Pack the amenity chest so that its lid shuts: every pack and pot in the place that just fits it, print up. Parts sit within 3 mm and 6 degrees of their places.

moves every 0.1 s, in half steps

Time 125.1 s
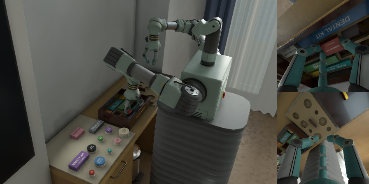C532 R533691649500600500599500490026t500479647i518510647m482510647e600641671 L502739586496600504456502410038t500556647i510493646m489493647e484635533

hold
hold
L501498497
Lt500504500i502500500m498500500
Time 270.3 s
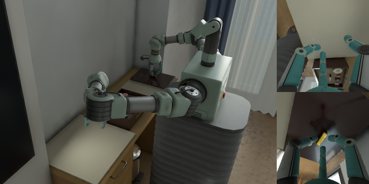C532 R542734693501600500543500590032t500476647i521512646m480512647e607656672 L466715518503600500400503503049t500568647i513492647m487493647e474642449

R501530497
R501522497
R501514497
hold
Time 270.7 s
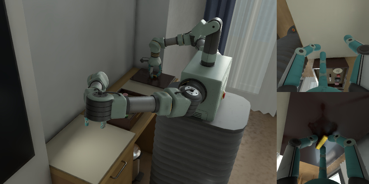C532 R542738692500600500543500590032t500476647i521512646m480512647e606658672 L466715518503600500400503503049t500568647i513492647m487493647e474642449

hold
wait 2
Rt500505500i496498500m504497500
hold
Rt500505500i496497500m504497500
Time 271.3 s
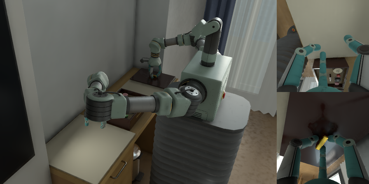C532 R542739692500600500543500590026t500479647i518511646m482510647e606658672 L466715518503600500400503503049t500568647i513492647m487493647e474642449

Rt500505500i496497500m505498500
Rt500505500i496497500m501500500
Rt500500499i496497500
Ri495497500
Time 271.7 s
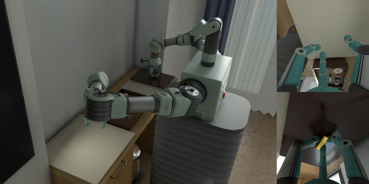C532 R542739692500600500543500590021t500482647i515509647m484510647e606658672 L466715518503600500400503503049t500568647i513492647m487493647e474642449

Rt500499499i495496499
Ri494496499
Ri494496499m499500500
Ri494496499
Ri494495499
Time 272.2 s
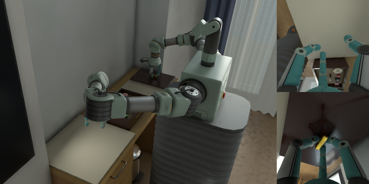C532 R542738693500600500543499590019t500481647i510508648m483510647e606658672 L466715518503600500400503503049t500568647i513492647m487493647e474642449

Ri494494499
Ri493494498
Rt500507497i489491492m510494495
Rt500514493i481487485m518489489
Rt500520490i477484480m523486485
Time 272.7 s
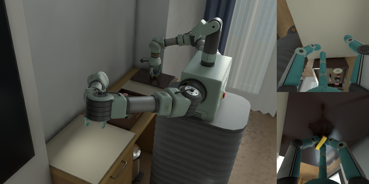C532 R542739693500600500543500590010t500481646i504507646m490507644e606658672 L466715518503600500400503503049t500568647i513492647m487493647e474642449

Ri481484484m516489489
R501492497i483484485m514490491
R501486497m513489491
R501476497
R502462499
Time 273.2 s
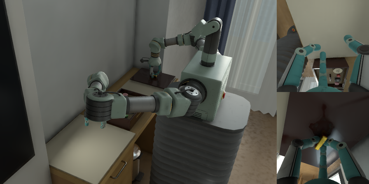C532 R542738692500600500543500590008t500482646i503506645m491506643e606658672 L466715518503600499400503503049t500568647i513492647m487493647e474642449

R502446499t500519490i484484486m516490489
R501430497
R501420497
R501416497i485483486
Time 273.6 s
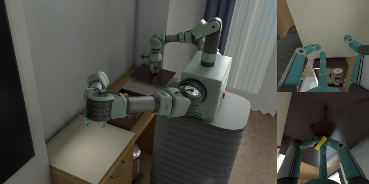C532 R542729693500600500543500590008t500482646i502506645m492506643e608655672 L466715518503600499400503503049t500568647i513492647m487493647e474642449

R501424497
R501436497
R501452497
hold
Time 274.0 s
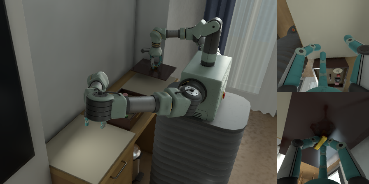C532 R542720693500600500543500590007t500482646i503506645m492506643e609651672 L466715518503600500400503503049t500568647i513492647m487493647e474642449

Rt500520489i486483486
hold
hold
R496484487e493488499
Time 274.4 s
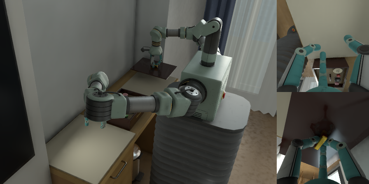C532 R542718693500600500543500590007t500482646i503506645m492506643e609651672 L466715518503600499400503503049t500568647i513492647m487493647e474642449

R490472474i487482487
R480462450500502500500
R472458429500508500500
R462464407500520500500
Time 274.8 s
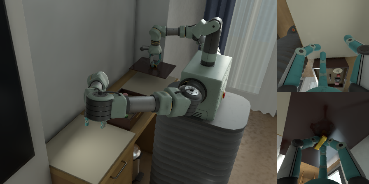C532 R539714687500600500544500590007t500482646i503506645m492506643e608648672 L466715518503600499400504503049t500568647i513492647m487493647e474642450

R456468395501530502500
R451478386499540503500
R451484381499546503500
R451488380498548501500
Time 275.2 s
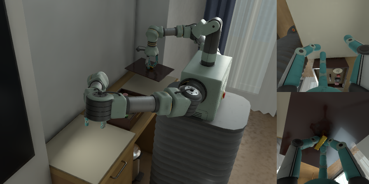C532 R532711671500600501560500580007t500482646i503506645m492506643e603647672 L466715518504600499400504503049t500568647i513492647m487493647e474642450

R452490379500550500500
R452494379500550500500i488482487
R451496380499552503500
R451498380499552503500
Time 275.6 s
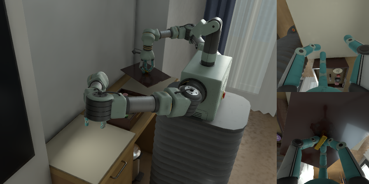C532 R524710653500600501579500562007t500482646i503506645m492506643e593648671 L466715518504600499400504503049t500568647i513492647m487493647e474642450

R451498380499552503500
R452498379499552503500
R451498380499552503500i488481488
R451500381499554503500
